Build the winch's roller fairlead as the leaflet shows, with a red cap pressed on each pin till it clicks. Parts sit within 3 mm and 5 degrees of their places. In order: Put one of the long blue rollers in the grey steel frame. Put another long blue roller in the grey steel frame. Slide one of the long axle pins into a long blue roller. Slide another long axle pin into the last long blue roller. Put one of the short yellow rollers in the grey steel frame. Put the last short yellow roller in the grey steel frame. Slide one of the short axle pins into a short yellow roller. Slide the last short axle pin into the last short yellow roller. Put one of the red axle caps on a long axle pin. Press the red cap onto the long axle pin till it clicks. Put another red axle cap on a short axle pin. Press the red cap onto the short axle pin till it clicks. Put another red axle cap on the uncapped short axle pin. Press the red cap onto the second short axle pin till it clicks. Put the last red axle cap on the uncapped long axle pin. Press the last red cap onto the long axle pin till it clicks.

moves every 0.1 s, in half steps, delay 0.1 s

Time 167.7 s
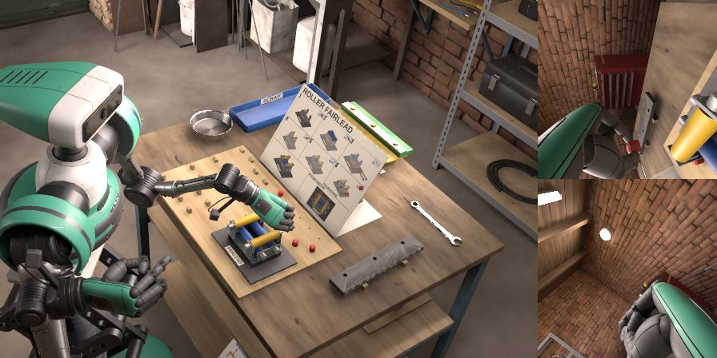C541 R469710432571488570569489428000t522544580i517550625m506544575r490540566l477539560e419804425 L535813562563565542444500583005t516467624i516439625m506455563r490457556l478459551e432822600

R529494501503496497500
R540492502505496497500
R550492504507496496500
R561494505508494498500
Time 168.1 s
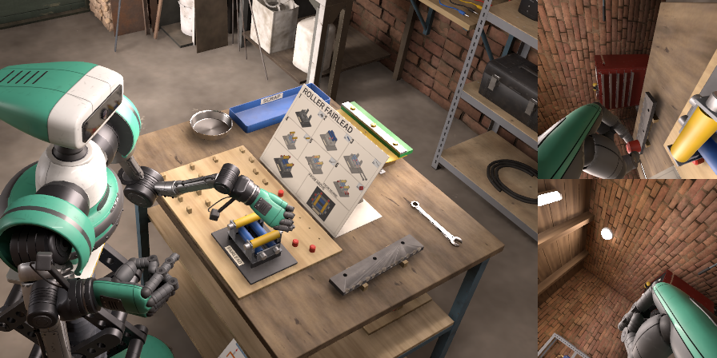C541 R476709432569485571570490429000t521544580i518547624m506544575r490540566l477539559e420804426 L535813562563565542444500583005t516467624i516439625m506455563r490457556l478459551e432822600

R573498510508494498500
R584502514510494498500e509500504
R594508521510496498500e509500504
R602514528510496498500e510500506
